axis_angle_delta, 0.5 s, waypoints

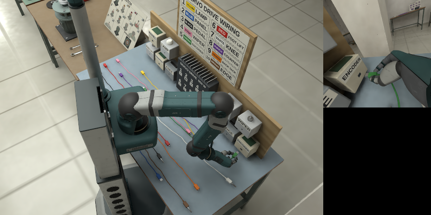R 521 -136 852, 79 32 -53, 32 -94 -8, 4, tips 15 33 125, 16 60 126, 7 45 63. Base. Camera 0 -684 2158, 15 58 -80, 97 -25 0

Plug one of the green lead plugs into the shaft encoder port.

position: 1.0 0.3 0.1; rotation: 0.01 0.82 0.57 2.0; gripper: 0.0; thumb: 0.0 0.8 -0.2; index: 0.1 -0.9 -0.3; middle: 0.0 0.0 0.1
base: 0.0 0.0 0.0
